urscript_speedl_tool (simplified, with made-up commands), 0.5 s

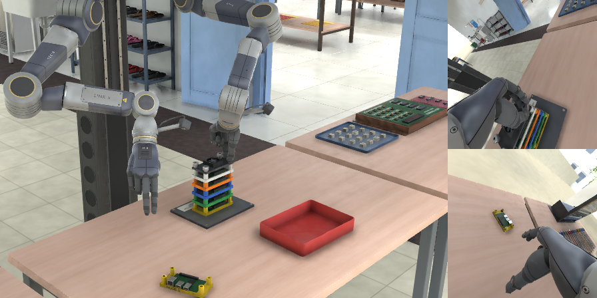R -172 740 1522, 0 100 0, 6 0 -100, 96, tips 15 -12 123, 24 105 124, 6 106 125, -10 40 66, -22 39 60. L 26 726 1779, 0 100 0, 17 0 -98, 8, tips 13 -34 124, 24 -57 125, 6 -57 125, -10 -40 63, -21 -39 57. Base. Camera 1686, 0 37 93, 100 -1 0

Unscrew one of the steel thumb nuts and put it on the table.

right: speedl(in_tool([0.000, -0.001, 0.000, 0.00, 0.00, 0.00]), a=5)
right: rq_move(0)
right: set_thumb([0.000, 0.000, 0.000])
right: set_index([0.000, 0.000, 0.000])
right: set_middle([0.000, 0.000, 0.000])
right: set_ring([0.000, 0.000, 0.000])
right: set_little([0.000, 0.000, 0.000])
left: speedl(in_tool([0.000, -0.001, -0.001, 0.00, 0.01, -2.14]), a=5)
left: rq_move(255)
left: set_thumb([0.002, 0.000, 0.001])
left: set_index([0.000, 0.000, 0.000])
left: set_middle([0.000, 0.000, 0.000])
left: set_ring([0.000, 0.000, -0.006])
left: set_little([0.000, -0.001, -0.006])
set_base([0.000, 0.000, 0.000])
